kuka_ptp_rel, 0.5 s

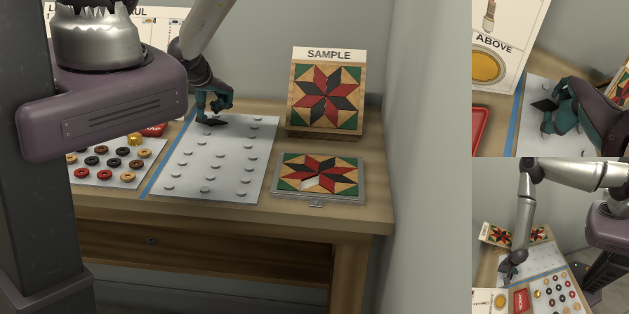R joints -9 84 40 89 44 -45 -62, 506 330 19, 1 0 -100, 96 28 0, 21, tips 17 21 107, 17 72 107, 6 43 74, -10 40 66, -22 39 59. Torso joints 896. Base. Camera -315 -735 608, 57 68 -46, 76 -65 0

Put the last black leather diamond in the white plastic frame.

PTP_REL {A1 -0.09, A2 1.20, A3 -0.30, A4 -1.12, A5 -0.57, A6 0.83, A7 0.49}
GRIP(14.1)
SET_thumb({thumb_x 0.0, thumb_y 5.6, thumb_z -0.7})
SET_index({index_x 0.0, index_y -5.0, index_z 0.1})
